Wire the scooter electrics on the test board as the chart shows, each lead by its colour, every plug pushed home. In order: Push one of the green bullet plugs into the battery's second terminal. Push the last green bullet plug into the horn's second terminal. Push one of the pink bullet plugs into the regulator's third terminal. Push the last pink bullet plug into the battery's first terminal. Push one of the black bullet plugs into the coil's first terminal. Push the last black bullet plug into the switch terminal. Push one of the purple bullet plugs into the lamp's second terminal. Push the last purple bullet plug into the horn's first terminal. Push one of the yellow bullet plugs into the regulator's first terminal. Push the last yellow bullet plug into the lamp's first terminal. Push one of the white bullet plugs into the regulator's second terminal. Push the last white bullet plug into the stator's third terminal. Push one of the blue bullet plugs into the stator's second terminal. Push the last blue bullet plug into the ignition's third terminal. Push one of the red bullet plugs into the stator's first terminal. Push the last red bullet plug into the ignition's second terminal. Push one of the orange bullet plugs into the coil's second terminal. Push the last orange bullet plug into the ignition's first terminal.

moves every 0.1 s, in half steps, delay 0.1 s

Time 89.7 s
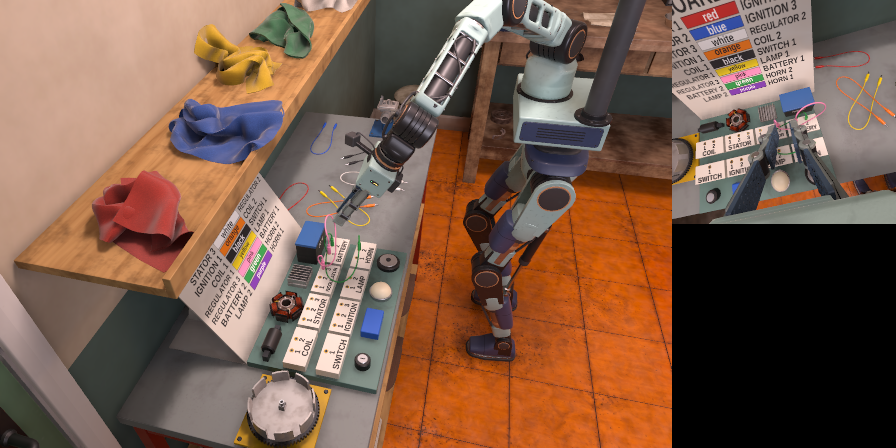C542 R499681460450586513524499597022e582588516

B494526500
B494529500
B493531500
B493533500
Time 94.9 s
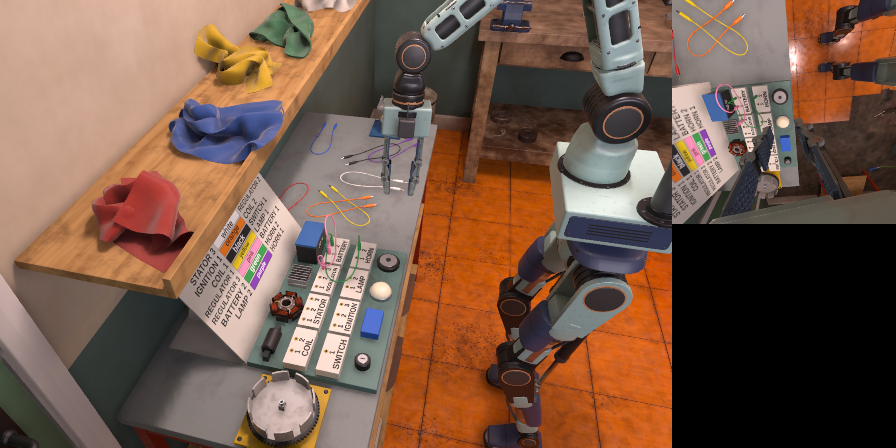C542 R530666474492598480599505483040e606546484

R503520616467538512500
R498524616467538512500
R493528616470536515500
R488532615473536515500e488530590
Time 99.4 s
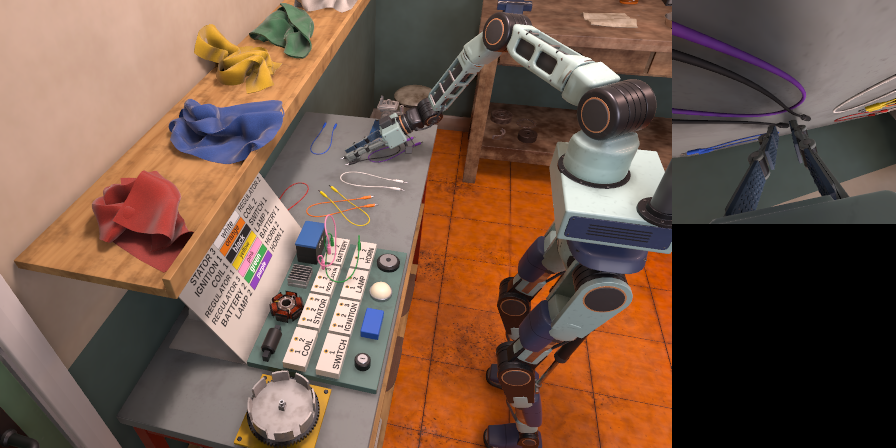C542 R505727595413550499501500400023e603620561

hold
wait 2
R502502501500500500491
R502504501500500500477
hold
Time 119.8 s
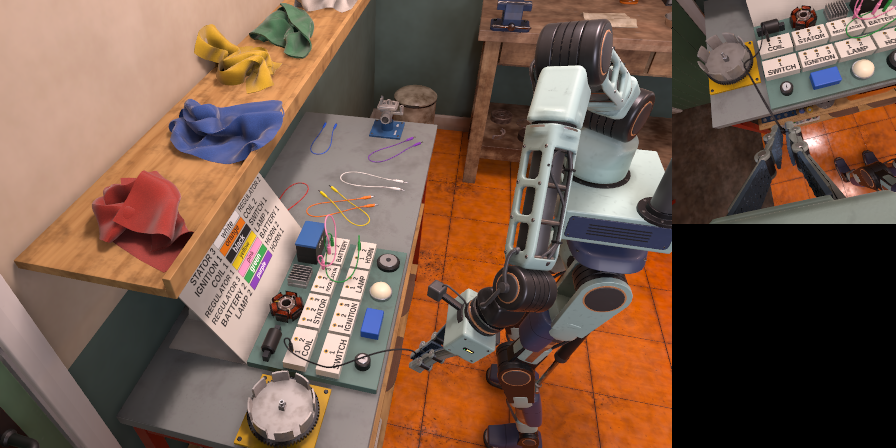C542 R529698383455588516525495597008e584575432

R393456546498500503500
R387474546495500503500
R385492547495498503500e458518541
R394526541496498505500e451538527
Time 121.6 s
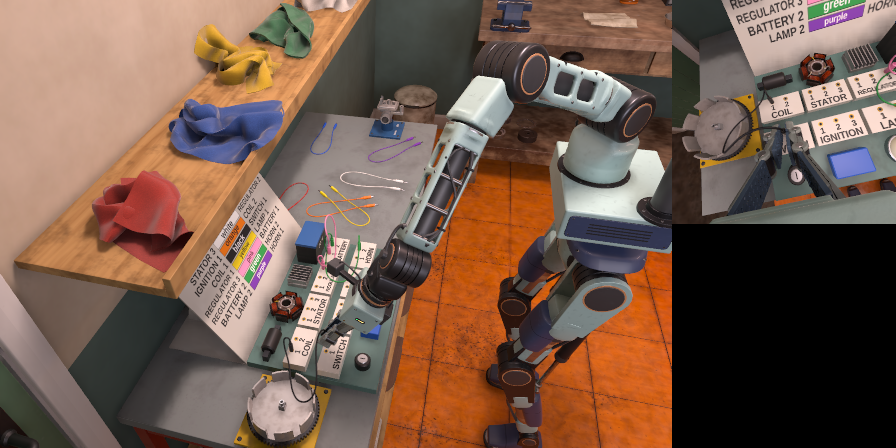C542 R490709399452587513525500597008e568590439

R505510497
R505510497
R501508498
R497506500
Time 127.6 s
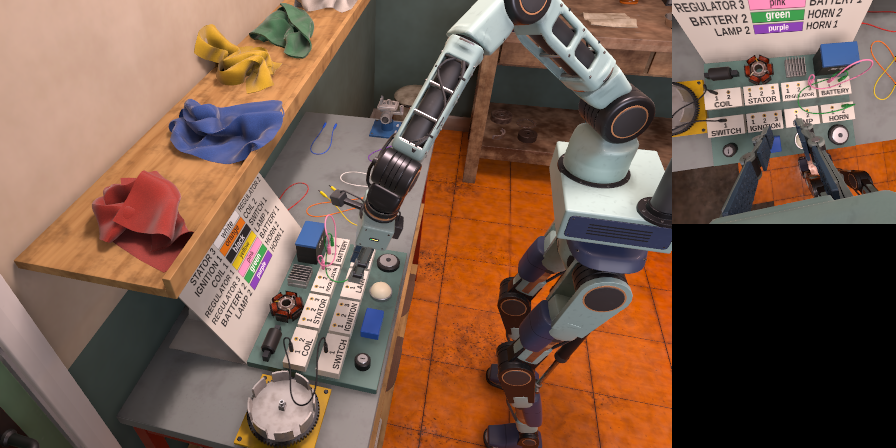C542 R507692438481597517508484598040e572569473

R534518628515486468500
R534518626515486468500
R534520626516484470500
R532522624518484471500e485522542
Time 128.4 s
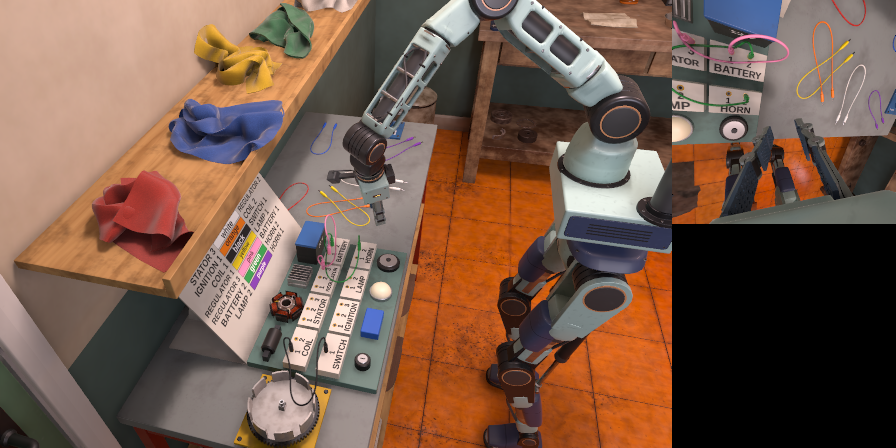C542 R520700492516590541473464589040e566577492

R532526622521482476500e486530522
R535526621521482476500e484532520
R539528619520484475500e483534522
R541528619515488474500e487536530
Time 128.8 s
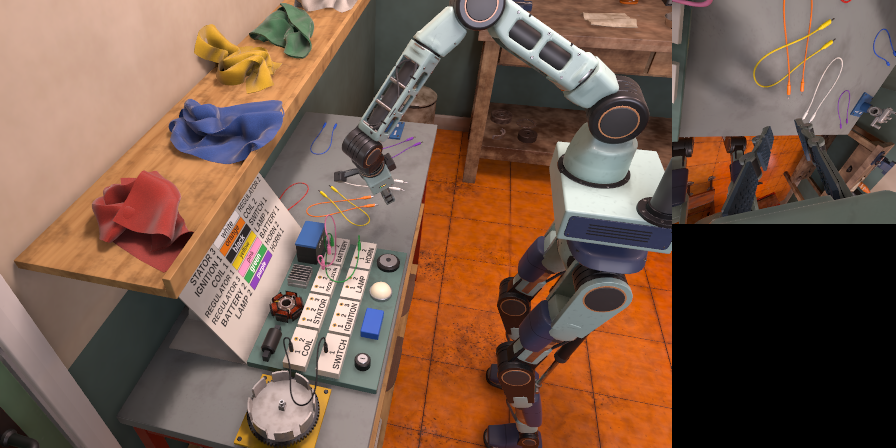C542 R527706519525579556454459579040e563584497

R544518616503494474500e499528550
R544506616491498473500e511522570
R543500623488498470500
R538500624489496471500
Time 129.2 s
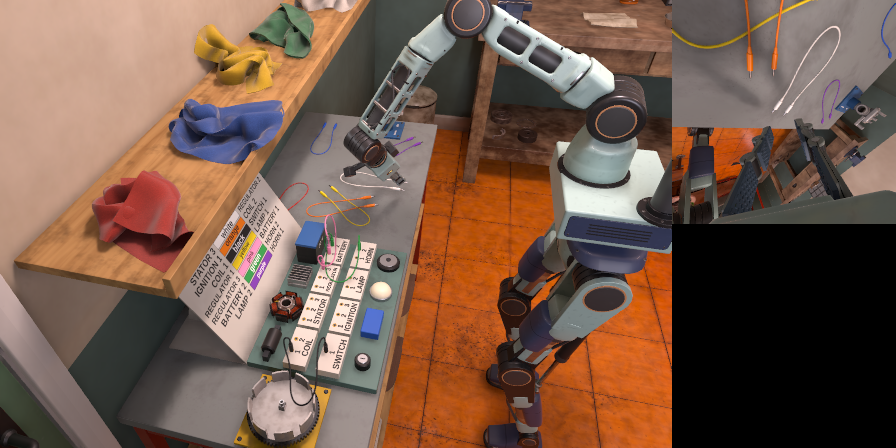C542 R537709545538572557443470577040e564590511

R535500621492494471500
R535502621497492472500
R535506624499492472500
R533512623501492473500e503562545
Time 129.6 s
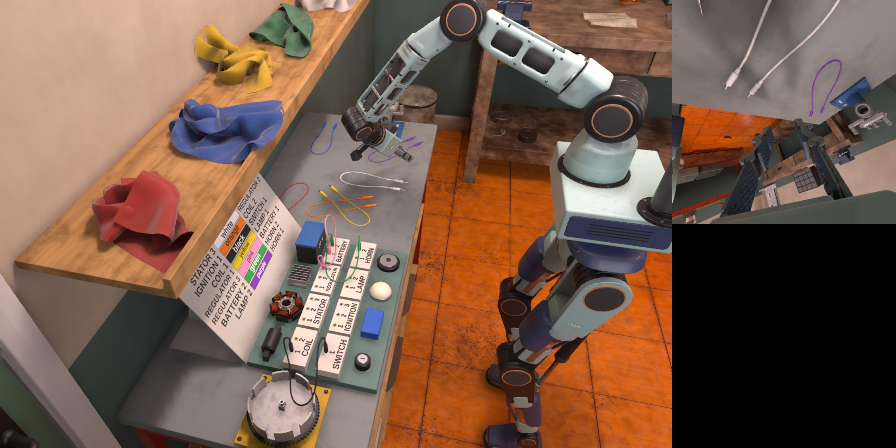C542 R544710572552565555435487575040e565600522

R533522620504492475500e502572542
R535530614506492477500e501578534
R530538592506494482500e500578526
R521542564506496489500
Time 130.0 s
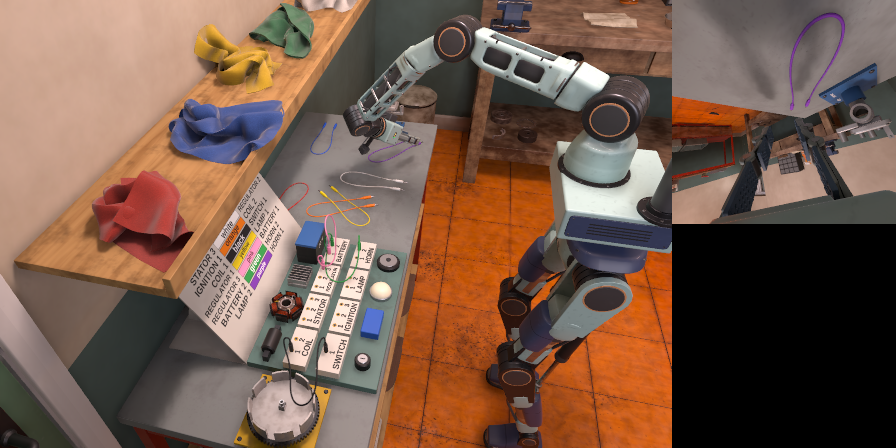C542 R552715597561554559431499572040e566617530

R513538538504496495500
R506530518
R502518507
hold
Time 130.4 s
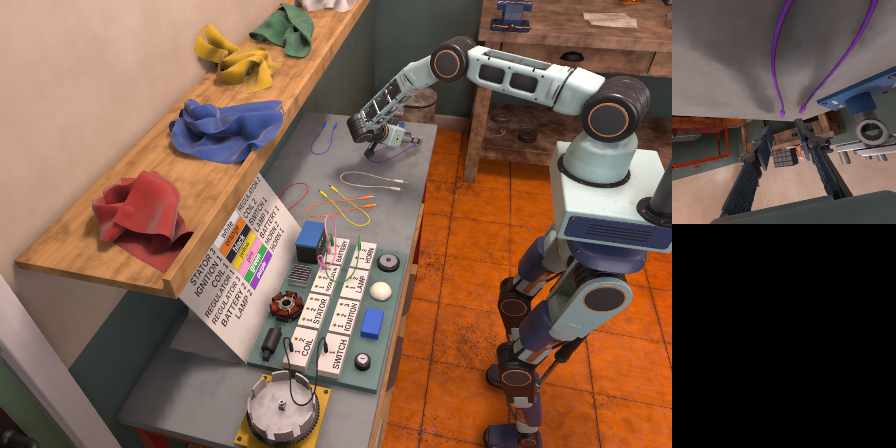C542 R555722605562550561430500571040e566625532

hold
hold
hold
R499502502500500500480
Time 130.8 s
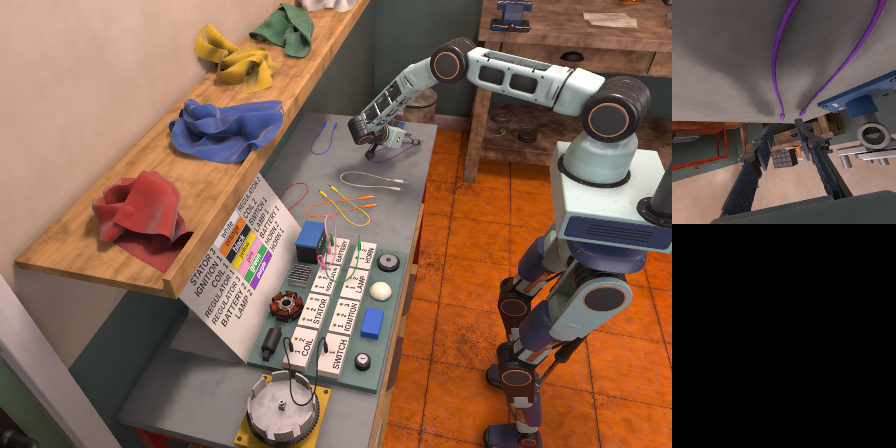C542 R555722605561550561429500571040e566625531

R500504503
R505506504
R505508507
R505508507501500498500
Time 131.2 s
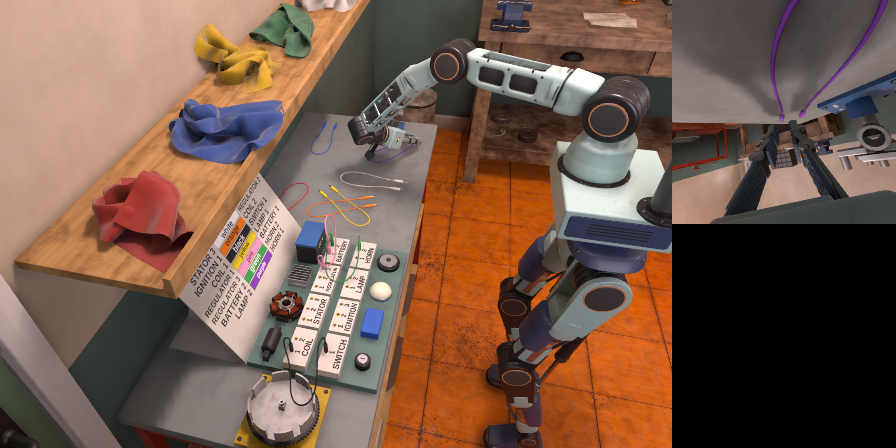C542 R555723605561550561430500571020e566626532

R503508505
R503508505
R503508505
R503508505
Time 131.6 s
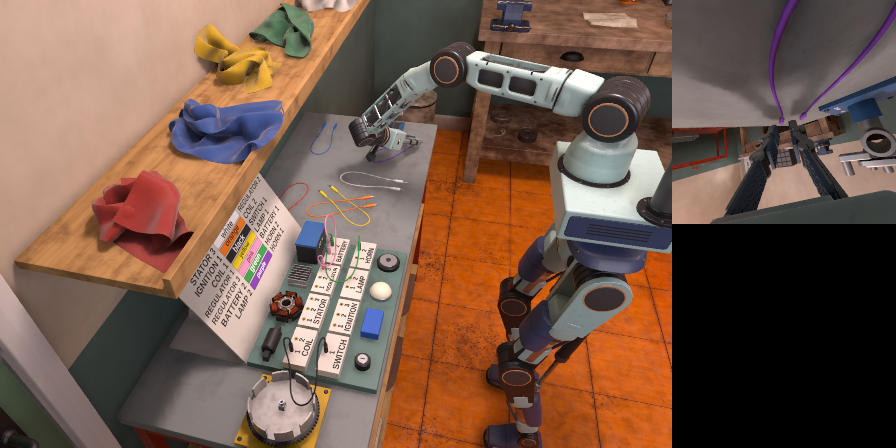C542 R556725607562550561430500571020e566628532

R503508505
R506508505
R505510507
R503508505
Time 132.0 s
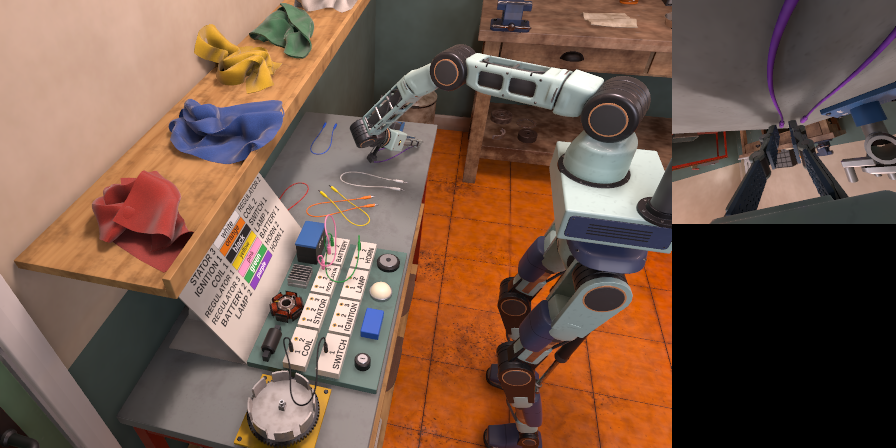C542 R557727608562550561430500571020e566630533

R503508505
R500500500
hold
hold
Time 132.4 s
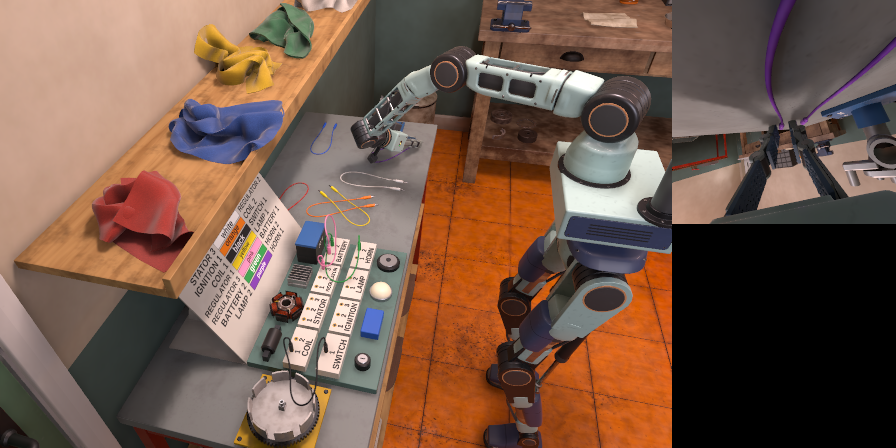C542 R557727608562550561430500571020e566630533

hold
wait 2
R500502500500500500493
R500504500500500500490
R500504500500500500491
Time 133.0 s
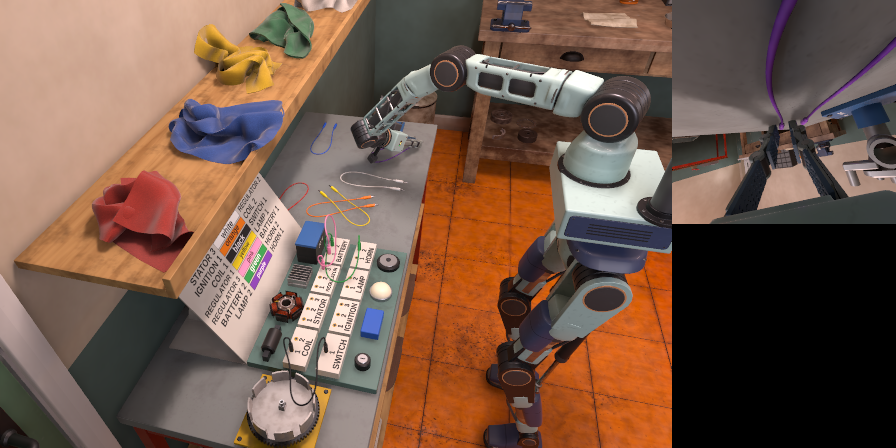C542 R557727608562549561430500571013e566630533

R500504500500500500495
R500504500499500502495
hold
hold
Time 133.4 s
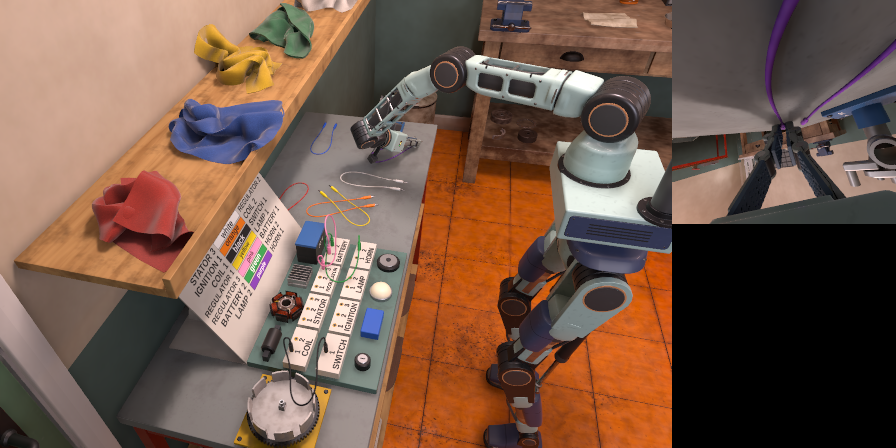C542 R557727608562550561430500571008e567630533

hold
hold
R497480495497498500500
R493454492495496503500
R491424488491494508500
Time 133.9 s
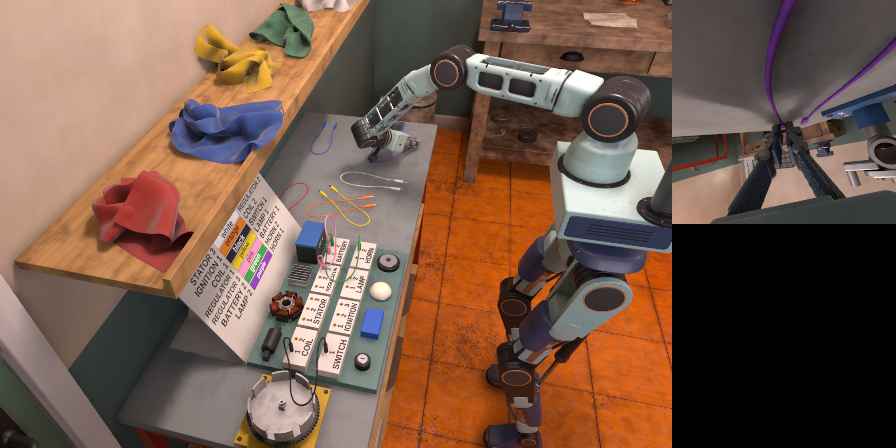C542 R557725608561551562429500570008e567623533

R492410484484494510500
R491396475480492512500
R492386471477490513500e560362499
R495380468477492513500e568372495
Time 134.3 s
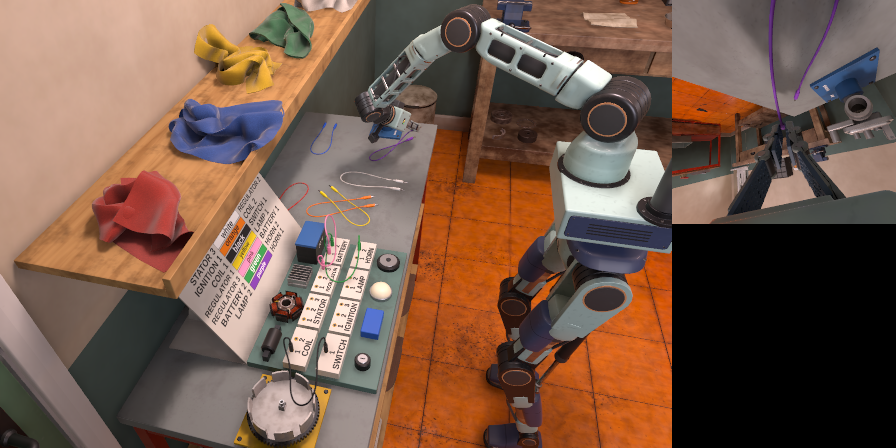C542 R555704603552562559424502565008e575595532

R496380466479496511500e567390486
R494382462483500509500e560408479
R496384459487504510500
R496384456491508508500
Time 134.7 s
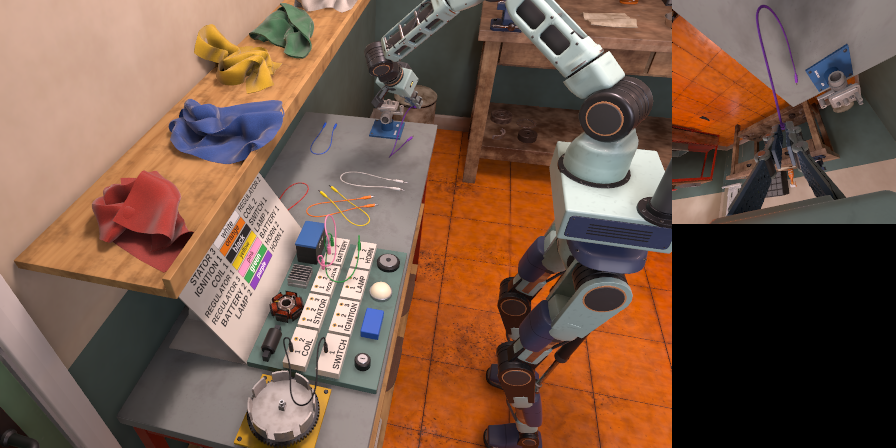C542 R554679595543574551421503562008e589573527

R500386452493512505500
R499392443498518503500
R497398432499522504500
R497406419499524504500
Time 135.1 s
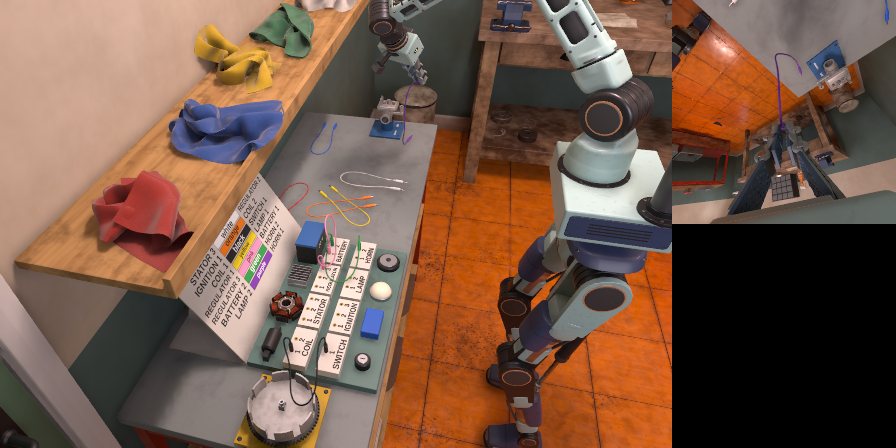C542 R554655584544578545428501569008e596561518

R499416408499526504500
R498430399499526504500
R497440391499528504500
R497452384496528505500e513480467
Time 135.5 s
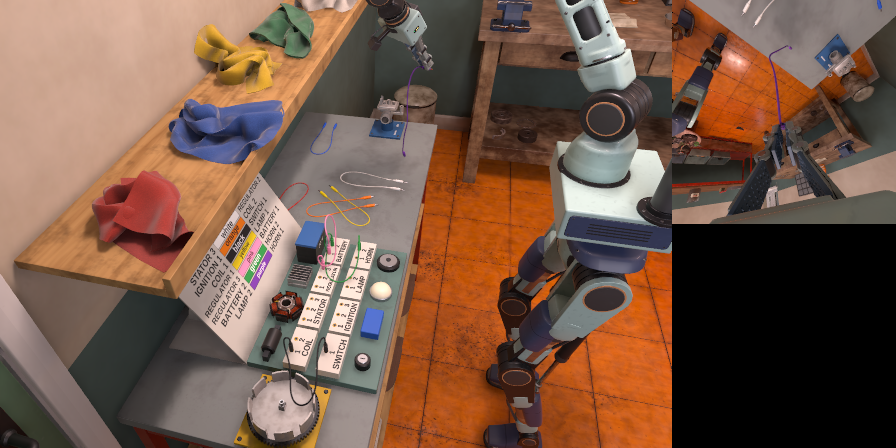C542 R554638564547580537441498581008e600554508

R497460381495528506500e515482471
R498468379494528508500
R497474378495526509500
R495478374495526509500
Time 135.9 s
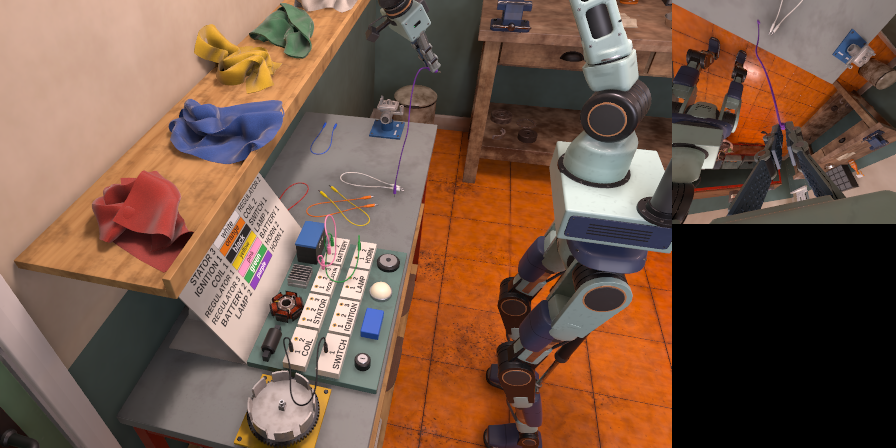C542 R554629538548584525458497591008e604549500

R495482374495524509500
R496488375495524509500
R496492372494524511500
R495494374494524511500
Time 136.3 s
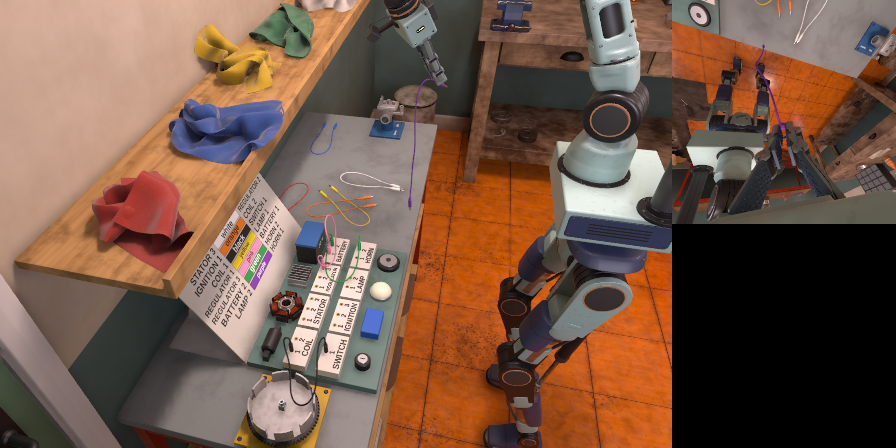C542 R553626511545588516475496597008e608546492

R496496375494522511500
R495498374496522512500
R494502371497522513500
R495504374496522515500
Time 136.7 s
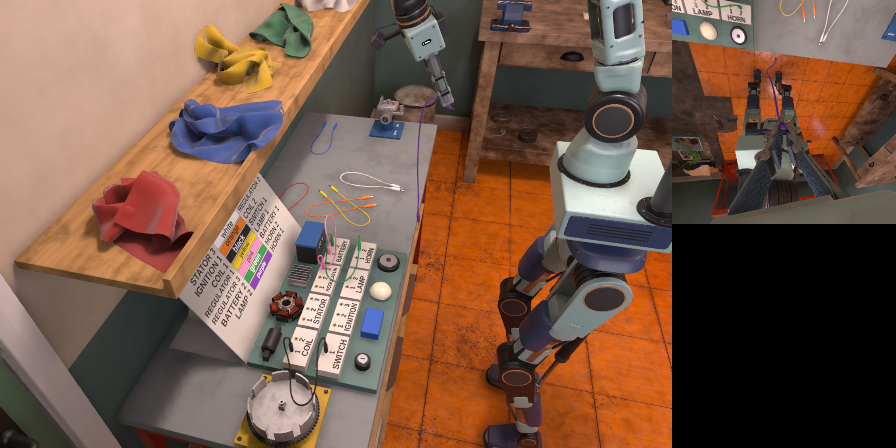C542 R553625484539592507491496600008e612544486

R495504374496520515500
R495504377496520515500
R495508374497520513500
R495510374497518513500
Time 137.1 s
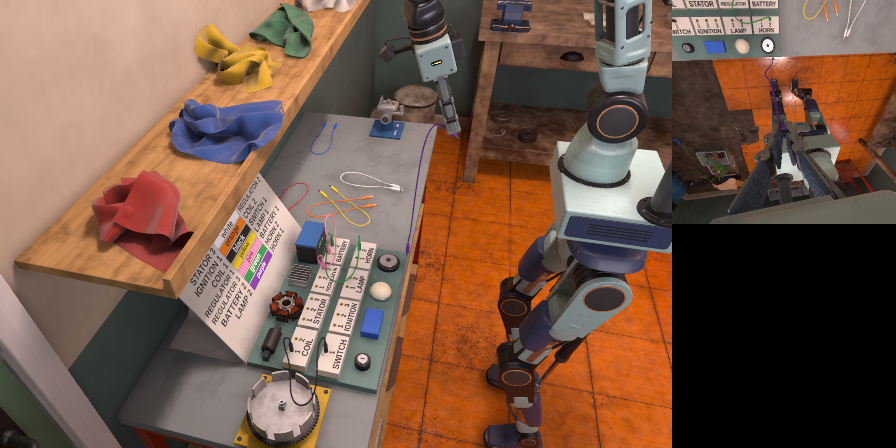C542 R552627457529596501506497600008e614543480

R495510377499518514500
R496508398497516513500
R496508418497512510500
R496506443497508508500
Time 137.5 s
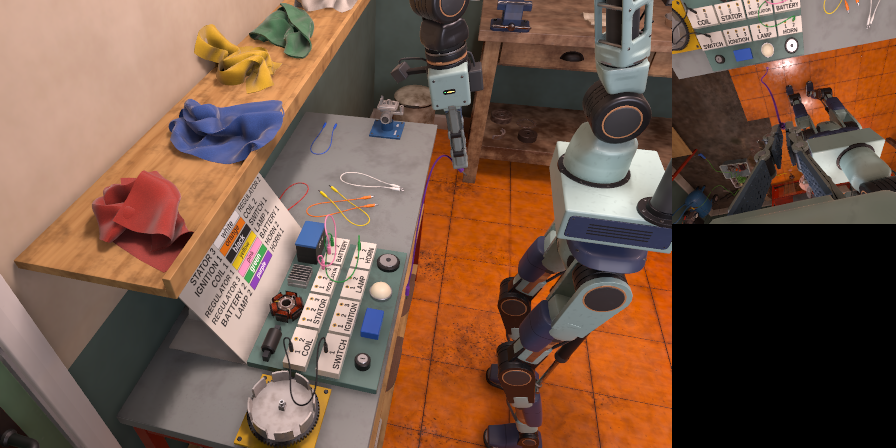C542 R552628433520598497518499598008e613543476

R497504462499506504500
R499500482
R499500494
R500500500499500502500
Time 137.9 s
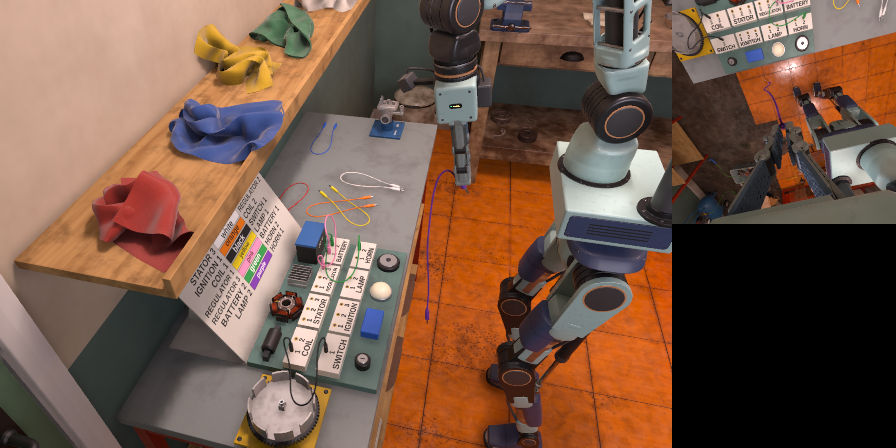C542 R551629426518598496522500598008e612544475

hold
hold
hold
hold
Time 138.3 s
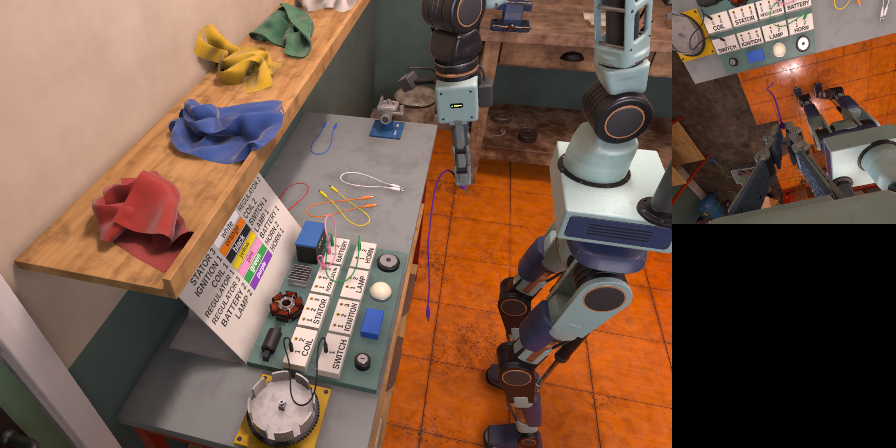C542 R551629426517598496522500598008e612543475

hold
hold
hold
hold
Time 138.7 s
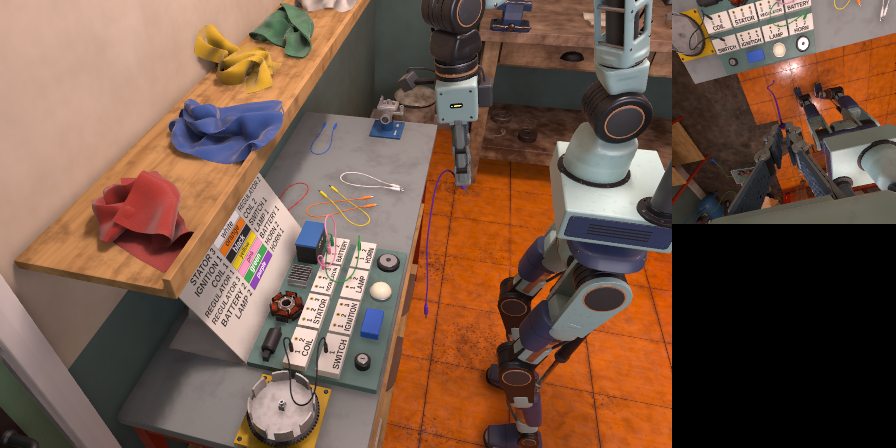C542 R551629426517598496522500598008e612543475

hold
hold
hold
hold
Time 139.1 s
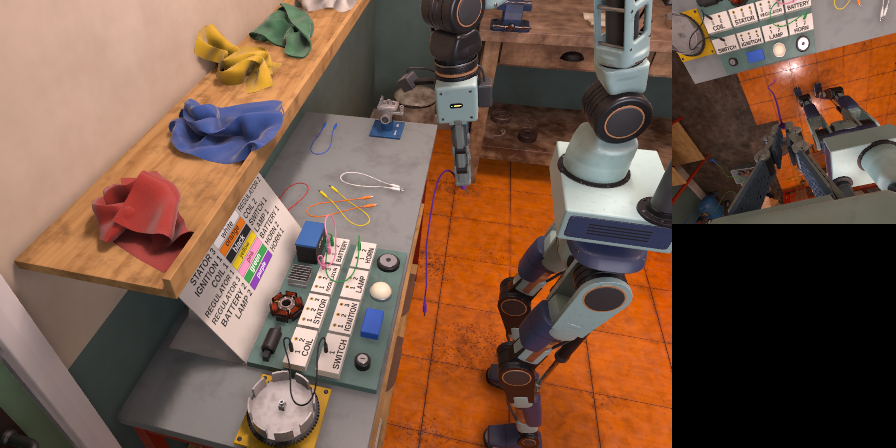C542 R551629426517598496522500598008e612543475

hold
hold
hold
R499522502505498504500
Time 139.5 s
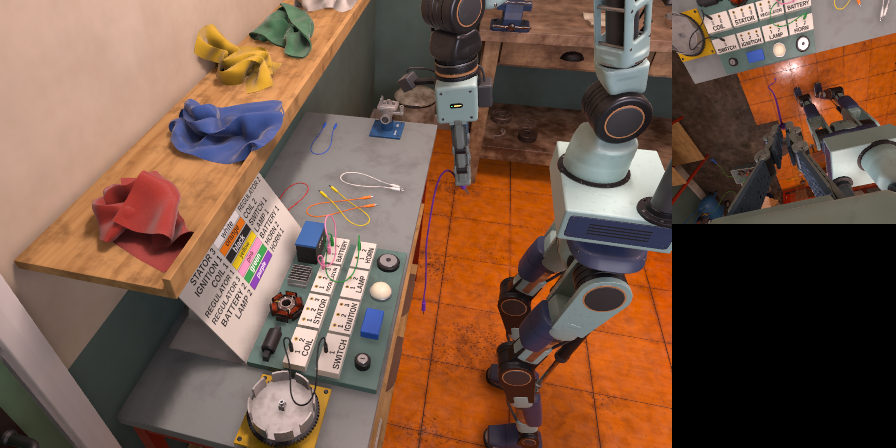C542 R551629426517598496522500598008e612543475

R496546502510498510500
R493572505515498517500e492502497
R488588509518496522500
R482600514520498526500
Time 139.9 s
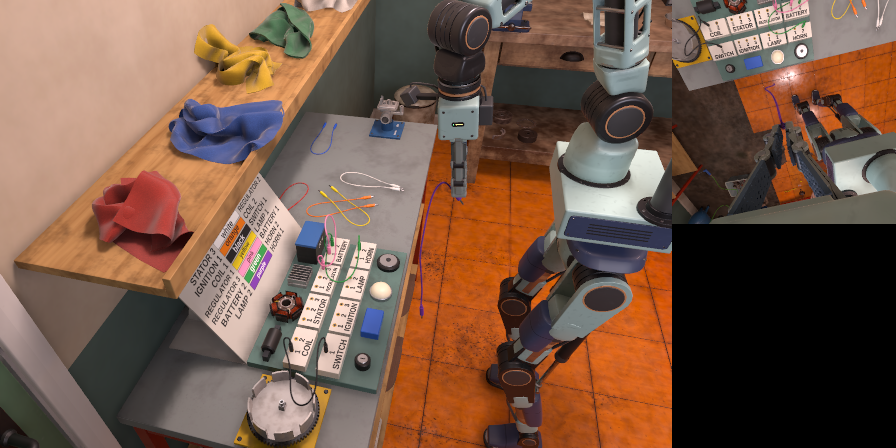C542 R550641427509600505521494598008e610544474

R476608514521500529500
R465608518518502532500
R456604524515504532500
R443596531511506531500
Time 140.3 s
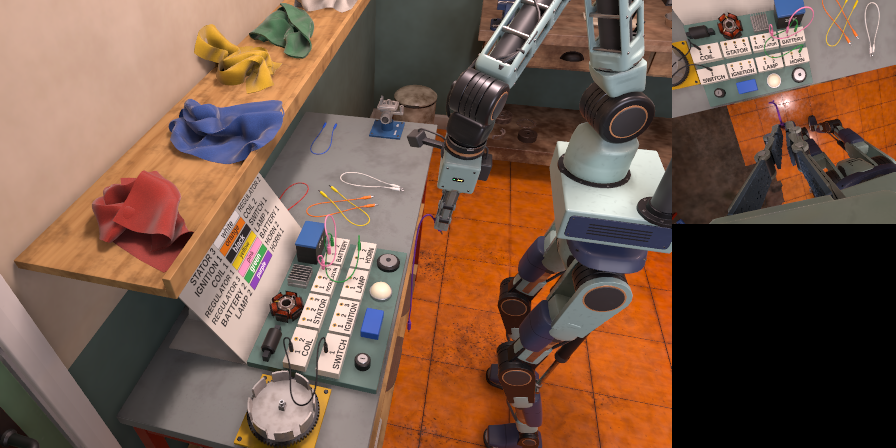C542 R544664431488597519524484596008e602548469

R429586536507506533500
R417570541501508531500
R409556545497510530500
R401546549493510528500
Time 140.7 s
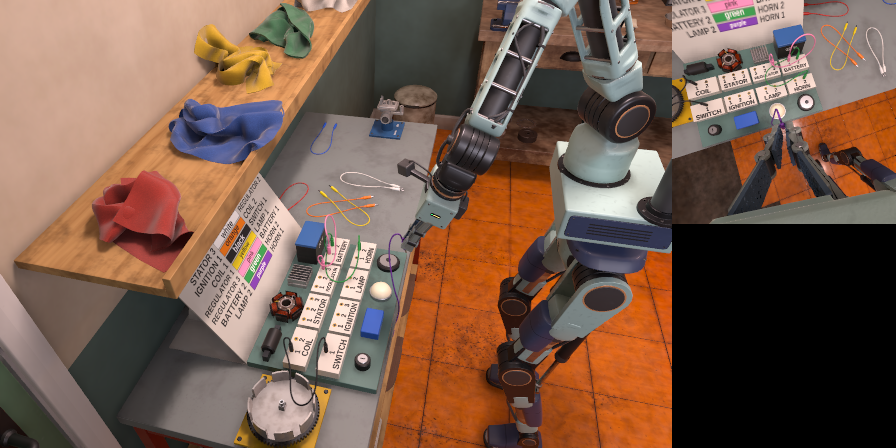C542 R528682438469592524532486594008e592554463

R399544548490508525500
R413558543491506521500e450540486
R432576535494504518500e446552475
R458578521497502513500e452552467
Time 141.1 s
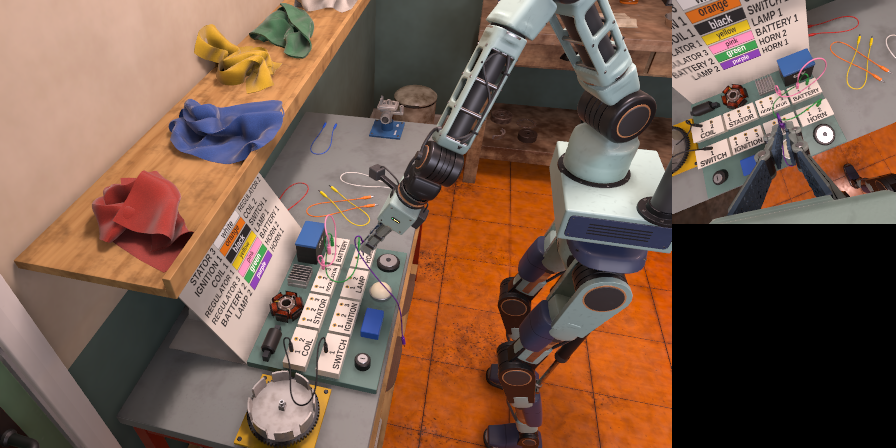C542 R509694448456587521539497592008e581563460

R482568506e462546468
R493550502e474534475
R498536503499502502500
R499516502
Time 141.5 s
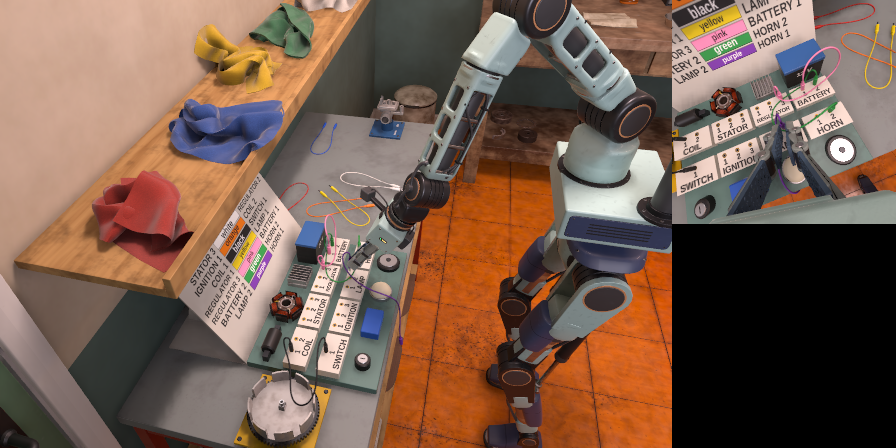C542 R505708449453586521540500592008e575571454

hold
R500500500
hold
hold
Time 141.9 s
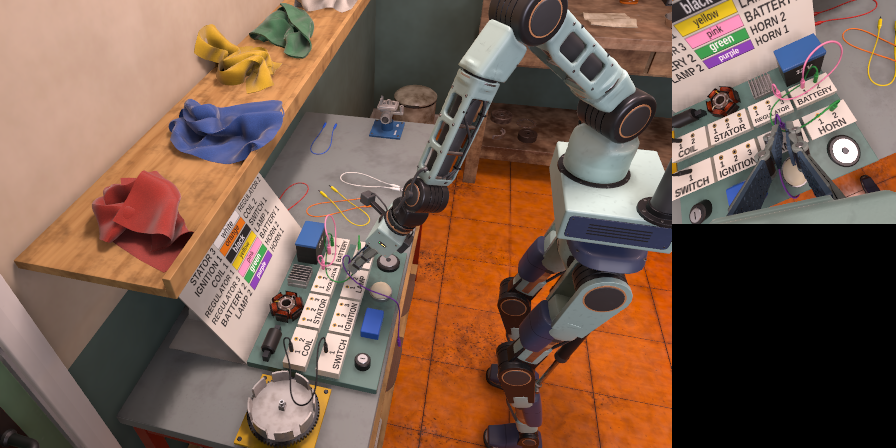C542 R505709449453586520540500592008e574571454

hold
hold
hold
hold
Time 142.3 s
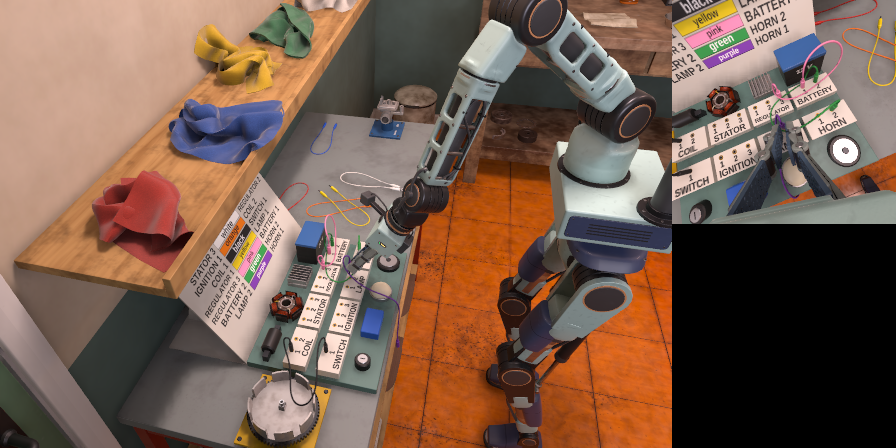C542 R505709449453586520540500592008e574571454

hold
hold
hold
hold
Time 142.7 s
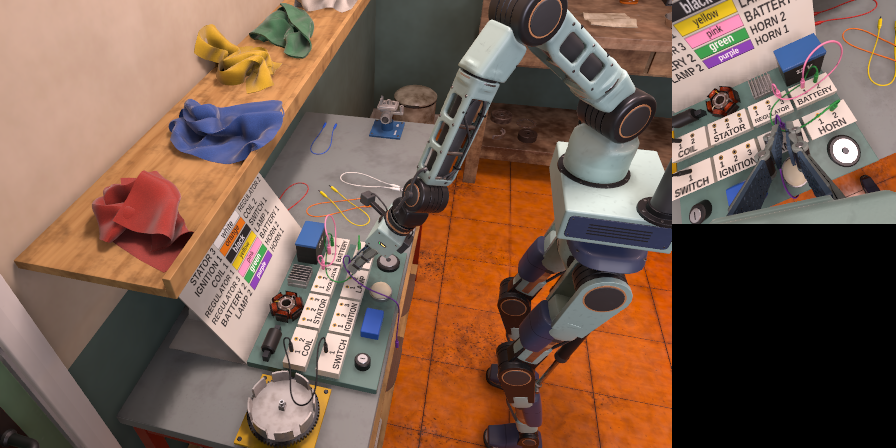C542 R505709449453586520540500592008e574571454

hold
hold
hold
hold
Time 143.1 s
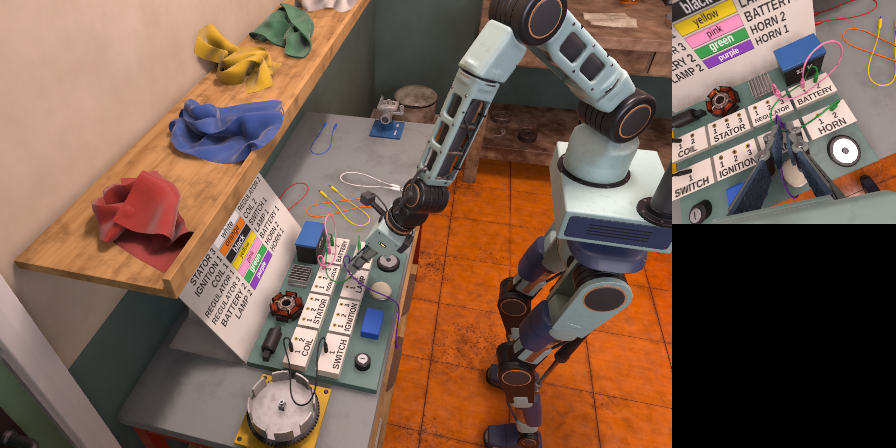C542 R505709449453586520540500592008e574571454

hold
R499502504506500499500
R497502508511500496500
R497506508511500496500
R498510503
